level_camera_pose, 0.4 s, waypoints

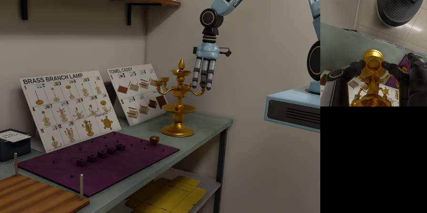R 210 229 1514, -4 100 0, -25 -1 -97, 42, tips 0 -34 176, 30 99 175, 0 32 178, -30 95 176. Camera 476, 1 23 97, 100 -5 0
R552557628496600500475499403042t500500500i500500500m500500500r500500500

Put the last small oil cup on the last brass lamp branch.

R552551628496600500472499404052t500495500i500524484m500506500r500527484
